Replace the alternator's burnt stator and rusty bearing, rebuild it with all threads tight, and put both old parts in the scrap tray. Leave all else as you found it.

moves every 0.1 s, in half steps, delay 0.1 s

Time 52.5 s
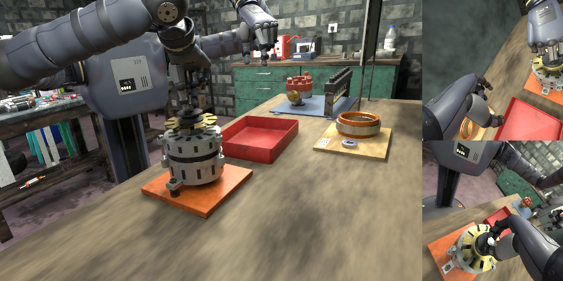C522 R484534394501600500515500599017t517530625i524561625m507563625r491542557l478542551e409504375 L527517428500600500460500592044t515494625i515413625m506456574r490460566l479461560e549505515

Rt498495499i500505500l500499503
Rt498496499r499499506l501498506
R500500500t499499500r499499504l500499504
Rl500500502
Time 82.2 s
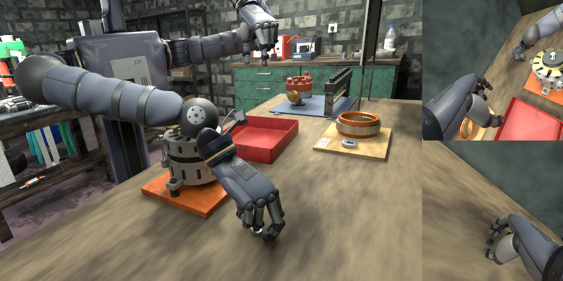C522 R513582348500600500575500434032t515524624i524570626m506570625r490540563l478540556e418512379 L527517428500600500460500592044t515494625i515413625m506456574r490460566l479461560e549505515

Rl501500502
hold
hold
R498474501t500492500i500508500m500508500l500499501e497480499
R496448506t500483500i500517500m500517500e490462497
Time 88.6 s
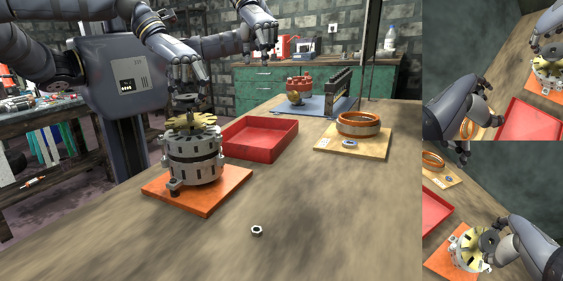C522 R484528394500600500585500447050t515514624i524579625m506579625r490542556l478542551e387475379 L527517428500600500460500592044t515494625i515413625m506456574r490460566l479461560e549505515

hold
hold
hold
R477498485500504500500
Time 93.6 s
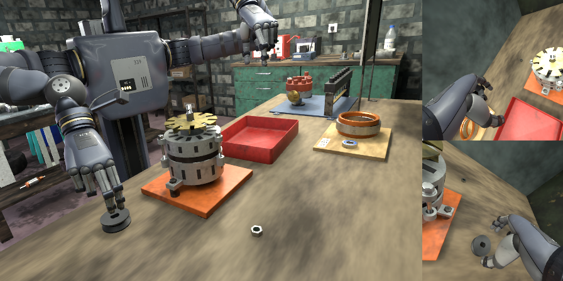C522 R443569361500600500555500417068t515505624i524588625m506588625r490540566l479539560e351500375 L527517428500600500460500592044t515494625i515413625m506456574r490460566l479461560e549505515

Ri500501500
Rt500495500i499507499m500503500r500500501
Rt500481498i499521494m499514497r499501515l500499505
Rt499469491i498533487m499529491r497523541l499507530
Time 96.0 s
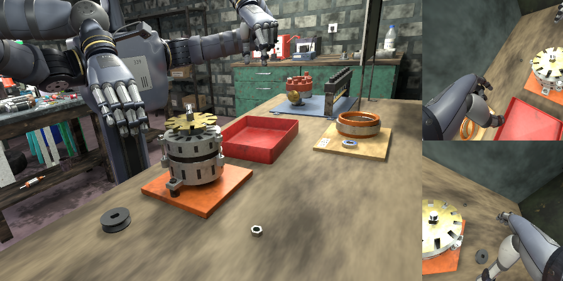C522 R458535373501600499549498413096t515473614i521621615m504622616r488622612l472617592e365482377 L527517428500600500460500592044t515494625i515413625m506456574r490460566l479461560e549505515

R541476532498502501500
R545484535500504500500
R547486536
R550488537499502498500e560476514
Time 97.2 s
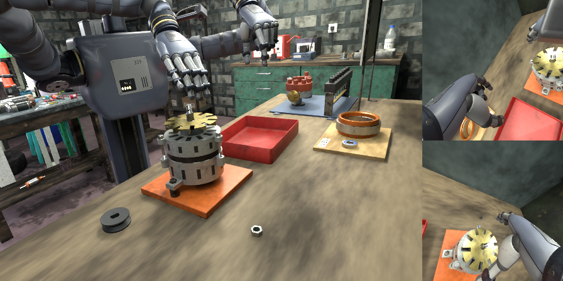C522 R485528395501600497544497410096t515473614i521621615m504622616r488622612l472617592e401470385 L527517428500600500460500592044t515494625i515413625m506456574r490460566l479461560e549505515

R500518500
R500536500
R500542500
R499542498
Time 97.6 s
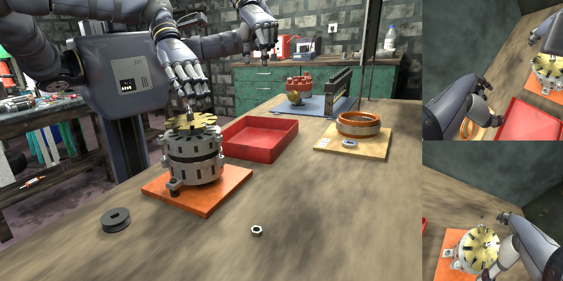C522 R486533394501600497544496410096t515473614i521621615m504622616r488622612l472617592e401472384 L527517428500600500460500592044t515494625i515413625m506456574r490460566l479461560e549505515

R500544500
R500542500
R500538500e509510497
R500532500
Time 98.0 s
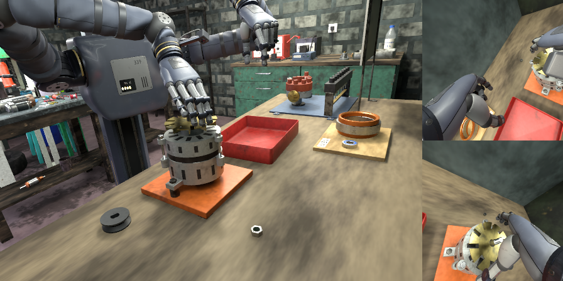C522 R486543394501600497544497410096t515473614i521621615m504622616r488622612l472617592e403476382 L527517428500600500460500592044t515494625i515413625m506456574r490460566l479461560e549505515

R498520501
hold
hold
Rt500503502i500495503m500496503r500497503l500495504
Rt500505503i500494504m500495503r500496503l500495505
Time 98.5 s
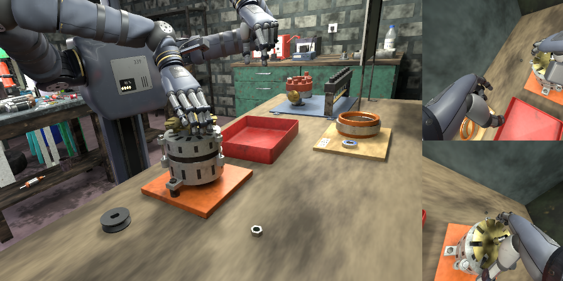C522 R485546394501600497544497410096t515473614i521621615m504622616r488622612l472617592e404477382 L527517428500600500460500592044t515494625i515413625m506456574r490460566l479461560e549505515

Ri500494504m500495504r500495504l500495504
Ri500495503m500495503r500495504l500492506
Rt500500501i500495503m500495503r500495503l500496503
Rt500496498i500497502m500495503r500494503l500496503
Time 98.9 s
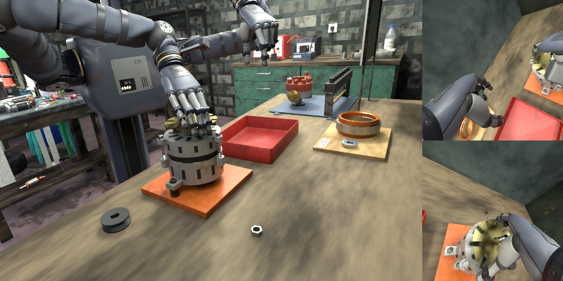C522 R485546394502600497544496410096t515478617i521614619m504616620r488616617l472609599e404477382 L527517428500600500460500592044t515494625i515413625m506456574r490460566l479461560e549505515

Ri500501499m500495503r500494503l500496503
R501500502i500501499m500495503r500495503l500495503
Rt500499499m500495502r500495502
Rt500501500m499500500r499497501l500502499
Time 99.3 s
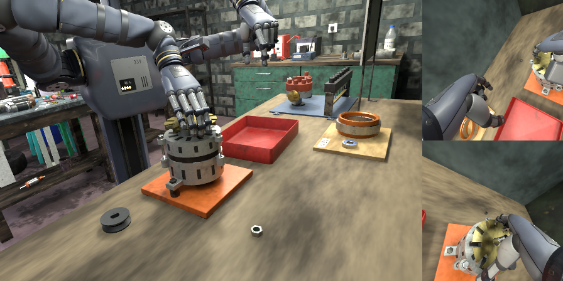C522 R486546394502600497544496410096t515474615i521613620m504609624r488609620l472603603e404477382 L527517428500600500460500592044t515494625i515413625m506456574r490460566l479461560e549505515

Rt500507503i500497501m500498500
Rt500513505i500493502m500496500l500502499
Rt501515506i500491503m500495501
Rt500511504m500495501r501497501
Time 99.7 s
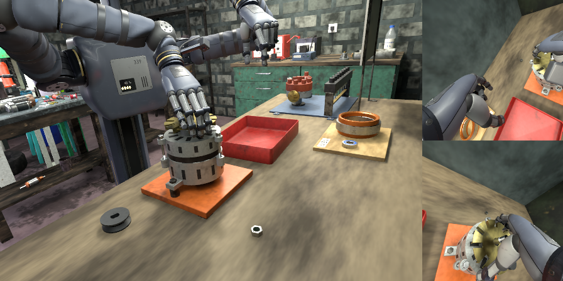C522 R486546394502600497544497410096t516482619i521610620m504608624r487607621l472604602e404477382 L527517428500600500460500592044t515494625i515413625m506456574r490460566l479461560e549505515

Ri499492503m501493501r501496501
Rt497506501
Rt496506501
Rm501493502r501493502
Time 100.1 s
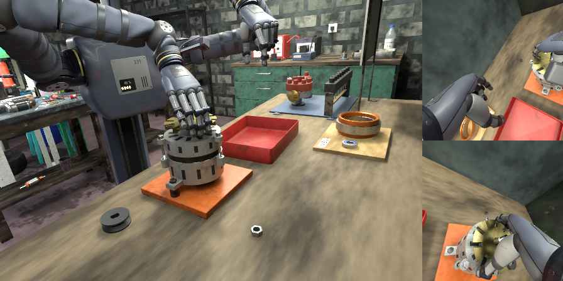C522 R486546394502600497544497410096t517485620i522610621m503608624r487607621l472604602e404477382 L527517428500600500460500592044t515494625i515413625m506456574r490460566l479461560e549505515

hold
hold
R500490500
R500478500t496505501m501492501
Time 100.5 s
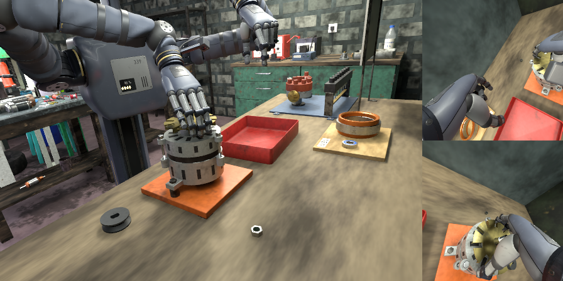C522 R486546394501600497544497410096t516485620i522610621m503608624r487606621l472604602e404477382 L527517428500600500460500592044t515494625i515413625m506456574r490460566l479461560e549505515

R500470500
R498470501
R498472501
R500470500
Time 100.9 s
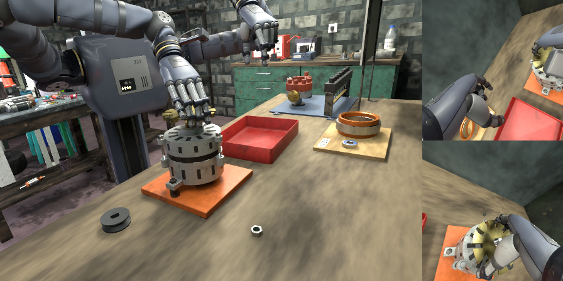C522 R486540394502600497544496410096t516484620i522609621m503607624r487606622l472604602e403475382 L527517428500600500460500592044t515494625i515413625m506456574r490460566l479461560e549505515

R500472500
R500472500
R500472500t495505501i498493502m502494501
R500474500e495484508
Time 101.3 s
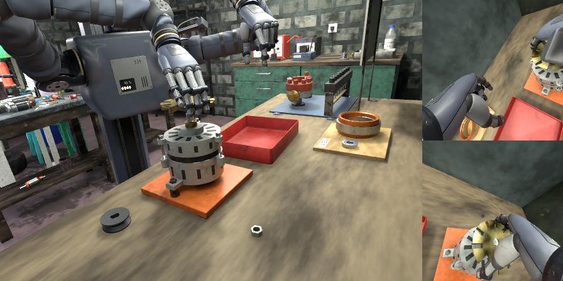C522 R486534394501600497544497410096t516484620i522609621m503607624r487606622l472604602e402473383 L527517428500600500460500592044t515494625i515413625m506456574r490460566l479461560e549505515

R498484501
R498494501
hold
Rt498506501i498494502
R497498497
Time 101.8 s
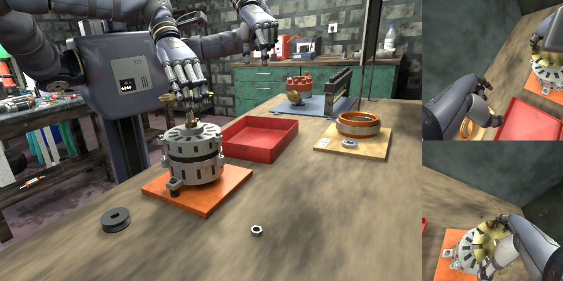C522 R485531394502600497544497410096t514483620i521609621m504607624r487606622l472604602e401471384 L527517428500600500460500592044t515494625i515413625m506456574r490460566l479461560e549505515

R482496485
R462492471500498500500
R442494457500496500500
R430498447500496500500t499505501
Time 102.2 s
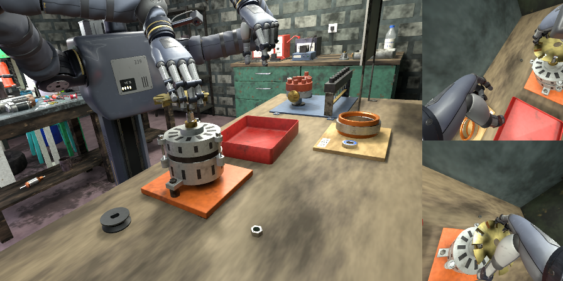C522 R482531391502600497545496411096t514483620i521609622m504607624r487605622l472604602e396472382 L527517428500600500460500592044t515494625i515413625m506456574r490460566l479461560e549505515

R426506444500496500500e408520482
R427516445500496500500e410524486
R430528449501496502500e417534488
R436540451501496502500e422540490
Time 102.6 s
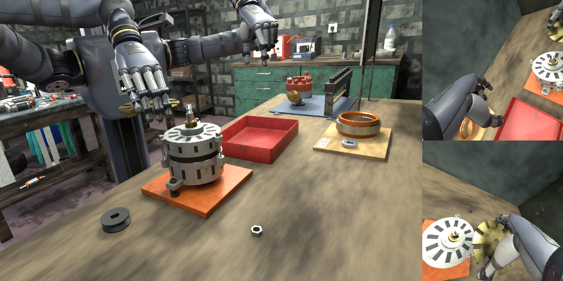C522 R466532379502600497548496412096t515483619i521608622m504606625r487605622l472604602e376477378 L527517428500600500460500592044t515494625i515413625m506456574r490460566l479461560e549505515

R441554455500496500500e430544494
R449562459500496500500
R458570466498496501500
R466578476498496501500
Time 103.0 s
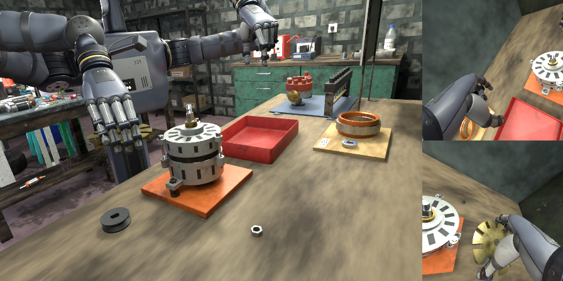C522 R453544369502600497551497414096t515483619i521608622m504606625r487605622l472604602e360486376 L527517428500600500460500592044t515494625i515413625m506456574r490460566l479461560e549505515

R472584482500496500500m500494502
R477586483500496500500e482538496
R482580485500496500500e488532496
R485568488500496500500e492532496
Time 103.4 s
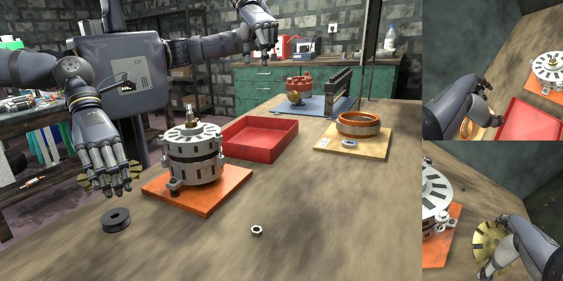C522 R447562364502600497553497416096t515483619i521608622m504606625r487605622l472604602e354496375 L527517428500600500460500592044t515494625i515413625m506456574r490460566l479461560e549505515

R491550493e497524497
R495534498e501514497
R497526499e501510497
R498524501e501510497
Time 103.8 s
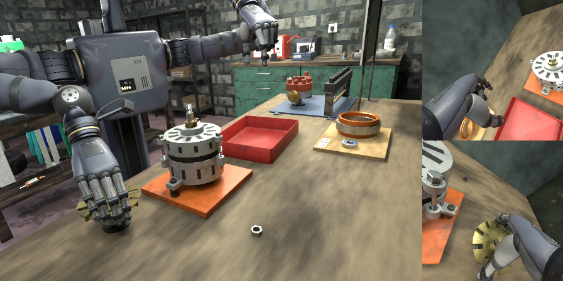C522 R444574362502600497555497416096t515483619i521608622m504606625r487605622l472604602e353501374 L527517428500600500460500592044t515494625i515413625m506456574r490460566l479461560e549505515

R498524501e503510497
R500522500e503508497
R500522500e503508497
R500522500t502504502i499497501m501495500r501496501e503508497
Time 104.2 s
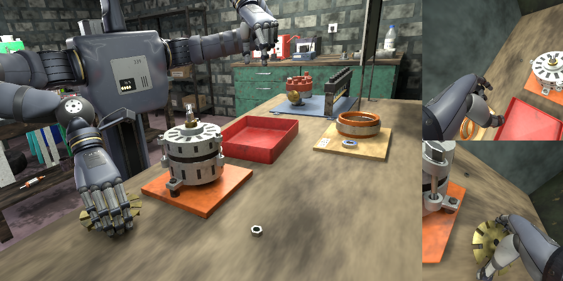C522 R444580362502600497555497417096t515483619i521608622m504606625r487605622l472604602e354504373 L527517428500600500460500592044t515494625i515413625m506456574r490460566l479461560e549505515

R500514500t499501500i500499500m500498500r500499500
Rt499500500i500501500m500501500r500501500l500501500
Rt497499499i500502499m500503499r500503499l500502498
Rt505497498i500503498m500504498r500504499l500504497
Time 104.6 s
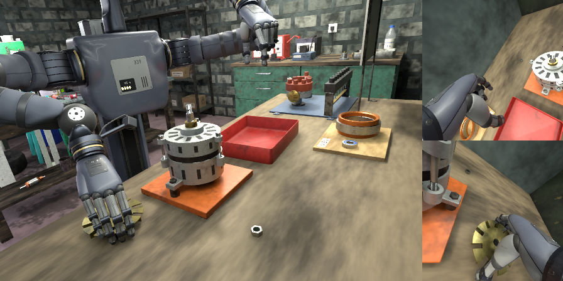C522 R444583362502600497555496416096t516481619i521609621m504607625r487605622l472604602e355505373 L527517428500600500460500592044t515494625i515413625m506456574r490460566l479461560e549505515

Rt501496498i500504497m500504498r500504498
Rt499492495i500509494m500513491r500512492l499513490
Rt495495497i500507496m500511493r500512492
Rt498498498i500505497r500510494
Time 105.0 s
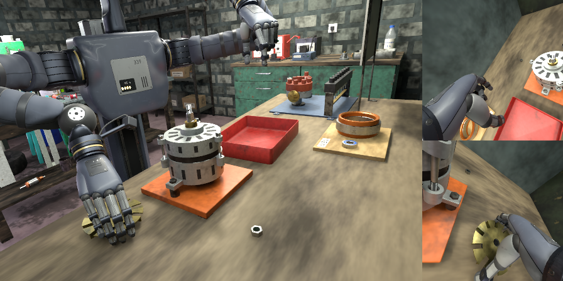C522 R444583362502600497555497416096t517475616i522615618m503614621r487612619l472607600e355505373 L527517428500600500460500592044t515494625i515413625m506456574r490460566l479461560e549505515

Ri500502499
Rl500504497
Rt500499500i499501500
hold
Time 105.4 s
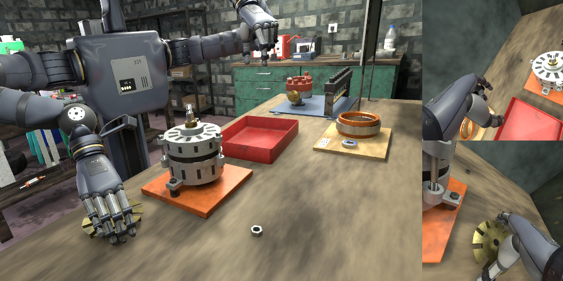C522 R444583362502600497555497416096t515474615i522620615m503621616r487622613l472616593e355505373 L527517428500600500460500592044t515494625i515413625m506456574r490460566l479461560e549505515

Rl500501499
hold
R500496500
R500482500
R500468500
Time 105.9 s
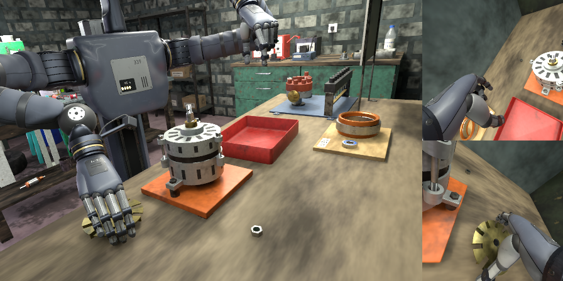C522 R444583362502600497555497416096t515473614i521621615m503621616r487622613l472618591e355505373 L527517428500600500460500592044t515494625i515413625m506456574r490460566l479461560e549505515

R500460500
R498458501
R500462500
R500468500
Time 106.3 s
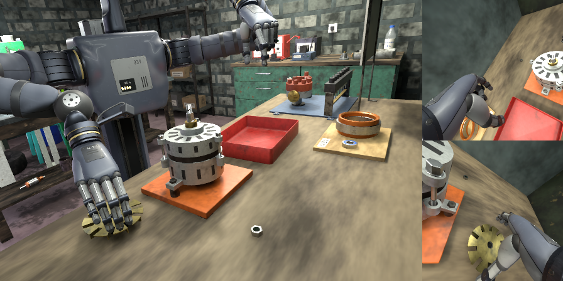C522 R444575362502600497555497416096t515473614i521621615m503621616r487622613l472618591e353502374 L527517428500600500460500592044t515494625i515413625m506456574r490460566l479461560e549505515

R500482500e499488503
Re498492501
hold
hold
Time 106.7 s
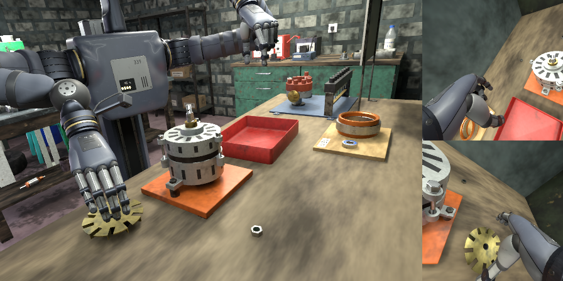C522 R444570362502600497555497416096t515473614i521621615m503621616r487622613l472618591e352500375 L527517428500600500460500592044t515494625i515413625m506456574r490460566l479461560e549505515

hold
Rt500501501i499498502m500493501r500498500
Rt500506504i497494505m500465501r500477505l500492507
Rt501511507i496489507m501434482r501438494l503460515
Rt502512507i496487507m502437462r502427468l506429497
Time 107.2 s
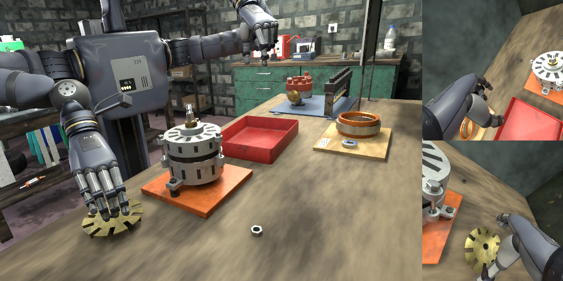C522 R444570362502600497555497416096t515476617i519617618m503596618r487605617l472612596e352500375 L527517428500600500460500592044t515494625i515413625m506456574r490460566l479461560e549505515

Rt503509505m503463461r503449451l507434464
Rt500505502r502481466l506465457
Rt498502501m501497492l501493474
Rm501499496r500500498l500500492
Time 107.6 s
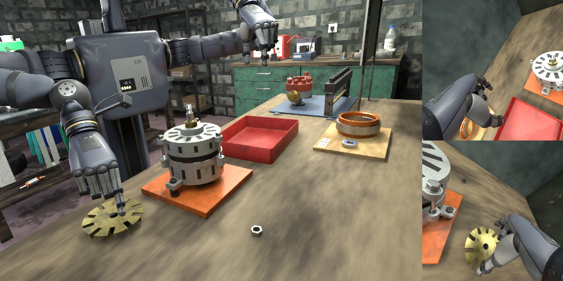C522 R444570362502600497555497416072t517487623i516604624m506544577r490540571l479538566e352500375 L527517428500600500460500592044t515494625i515413625m506456574r490460566l479461560e549505515

R500496500t499505501i500496501r500500495l500501496
R501482502t500513502i500488501m500500499
R503466501t500514501i499488500
R507458502500504500500t500511501i500492498l500500499
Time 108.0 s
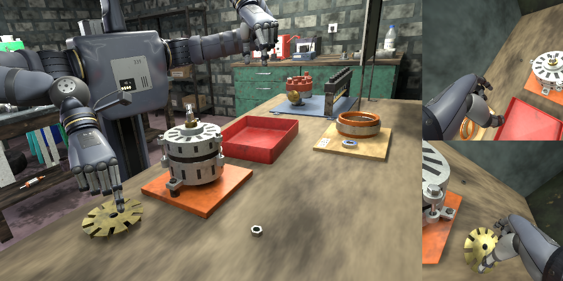C522 R444568362502600497555497416059t515495624i515594626m506544574r490540567l479539560e352500375 L527517428500600500460500592044t515494625i515413625m506456574r490460566l479461560e549505515

R512458504500508500500i500491488
R517460507500514500500t500502497i501488483e525470497
R520464510500518500500t500506492i501490485
R525464510500520500500t500511484i501491493
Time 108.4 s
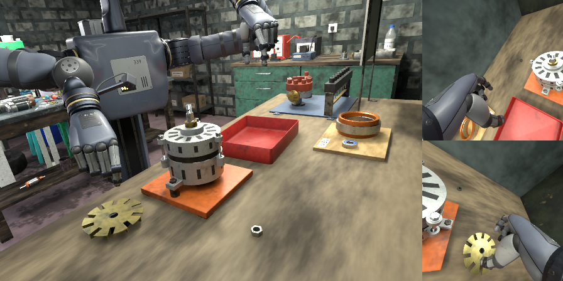C522 R447559363502600497548496412042t515505624i516579611m506544574r490540566l478539560e355495375 L527517428500600500460500592044t515494625i515413625m506456574r490460566l479461560e549505515

R527464509502522499500t500510484i501490498
R527464509502522499500t501510490i502488500
R525466510500522500500t501510496i501490500
R525466510501522502500t501511499i500495500
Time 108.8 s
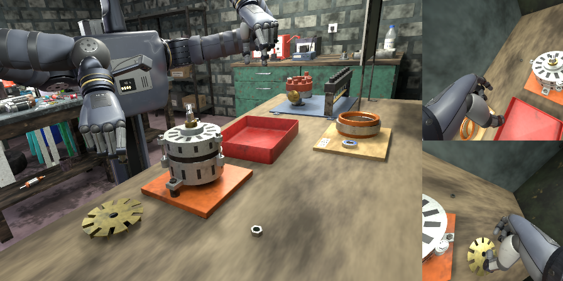C522 R453551365502600498533497406021t516518607i518566608m506544574r490540566l478539560e364489374 L527517428500600500460500592044t515494625i515413625m506456574r490460566l479461560e549505515

R527466511501520502500t501509499i500497500
R527468511500520500500t501507500i500499500e547470506
R527470511500522500500t500499500i500498500
R529474511502522499500t500499499i501495498m500500498r500501498l500500499
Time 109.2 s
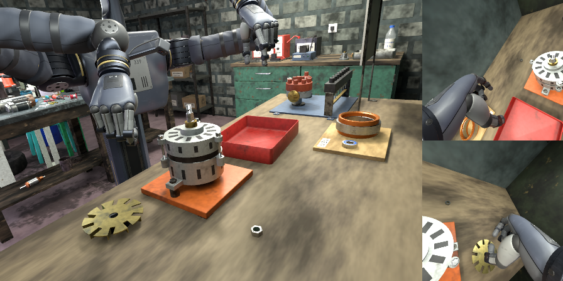C522 R459544368501600498517497402008t517530607i518562608m506544574r490540566l478539560e375483375 L527517428500600500460500592044t515494625i515413625m506456574r490460566l479461560e549505515

R532478512502520499500t500502500i500499500m499500500r500501500l501500500
R532480512500520500500i500501500m500500501
R534484513500522500500t500501500i500501500m500500501r500500501
R537488514500522500500t501502500i500501501
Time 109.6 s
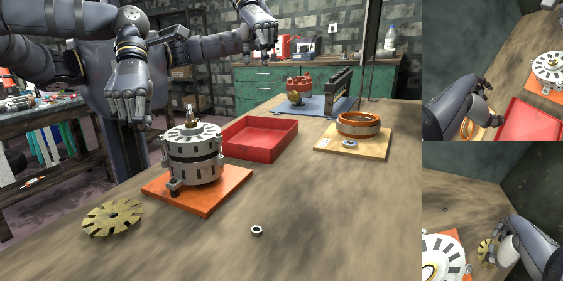C522 R466539370501600498501498400007t517531607i518561607m506543574r490541566l479539559e386479377 L527517428500600500460500592044t515494625i515413625m506456574r490460566l479461560e549505515

R537490514500520500500t500502500
R537494514500520500500i500501500e557490518
R540498515502522499500e559490521
R540498517502522499500e561498521
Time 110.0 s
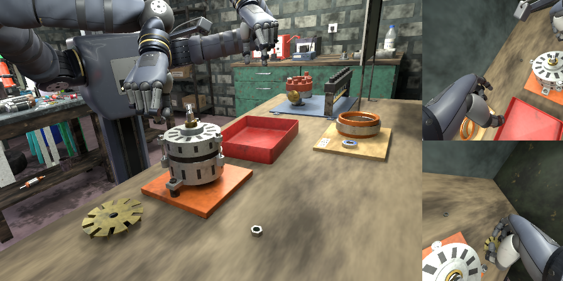C522 R474537374500600499485499401005t517532607i518561608m506544574r490540566l479539560e398477380 L527517428500600500460500592044t515494625i515413625m506456574r490460566l479461560e549505515

R542500517500520500500
R541500515500520500500
R540500515500522500500
R540500515500522500500
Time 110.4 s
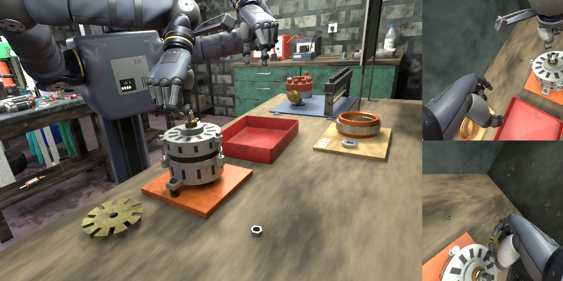C522 R483537377500600499469499405005t517532607i518562608m506544574r490540566l479539560e411478384 L527517428500600500460500592044t515494625i515413625m506456574r490460566l479461560e549505515

R540500517500520500500
R542500517500520500500
R540502515502520499500
R534508513502520499500
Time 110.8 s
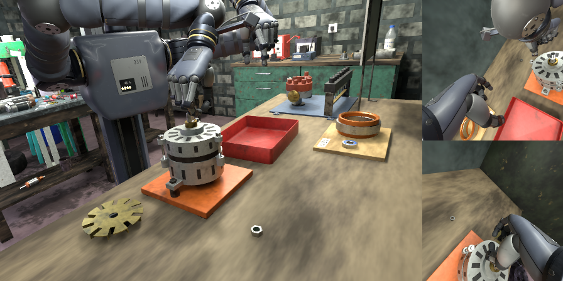C522 R492537381500600500454499411005t517532607i518562608m506544574r490540566l479539560e424480390 L527517428500600500460500592044t515494625i515413625m506456574r490460566l479461560e549505515

R529514511500520500500
R520526508
R512532504
R505524502
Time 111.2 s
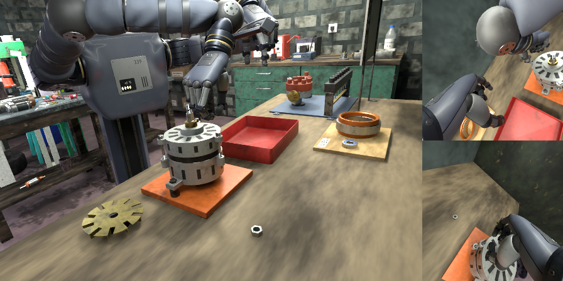C522 R498542383499600500445500417005t517532607i518562608m506544574r490540566l479539560e432485395 L527517428500600500460500592044t515494625i515413625m506456574r490460566l479461560e549505515

hold
hold
hold
R500514500500508500500e505522496
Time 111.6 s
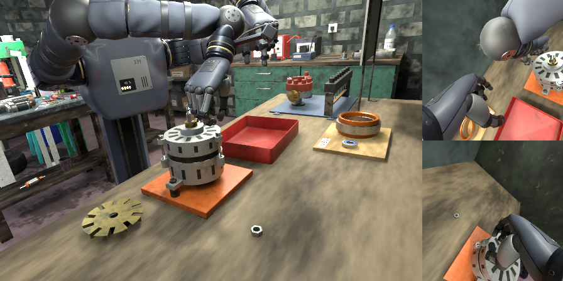C522 R498544383500600500445500416005t517532607i518562608m506544574r490540566l479539560e433487395 L527517428500600500460500592044t515494625i515413625m506456574r490460566l479461560e549505515

R500528500500516500500e511542494
R502534499500516500500e512548493
R501530497500514500500e509542495
R500518500500510500500e504524499
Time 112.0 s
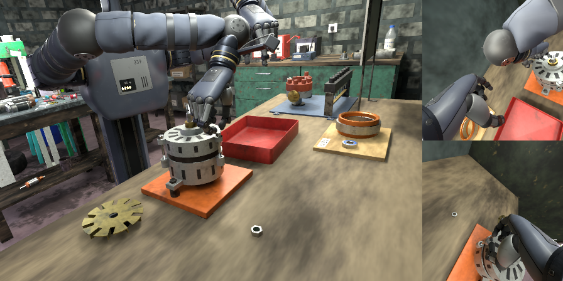C522 R499549383500600500437500422005t517532607i518562608m506544574r490540566l479539560e435494394 L527517428500600500460500592044t515494625i515413625m506456574r490460566l479461560e549505515

Re500508500
hold
hold
Rt500504500i500496500
Ri500495500
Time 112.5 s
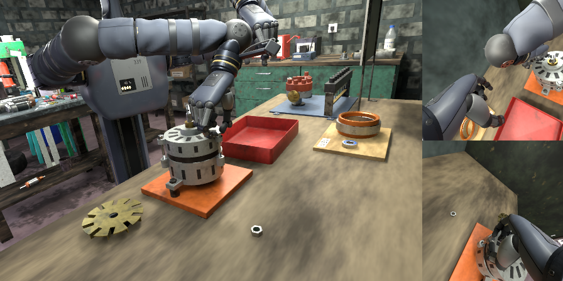C522 R498551383500600500435500424005t517532607i518562608m506544574r490540566l479539560e436497394 L527517428500600500460500592044t515494625i515413625m506456574r490460566l479461560e549505515

Rt500504500i500495500
Ri500501500
Rt500497499i500499499
Rt501506495i502491495m500500499r500500498l500500499
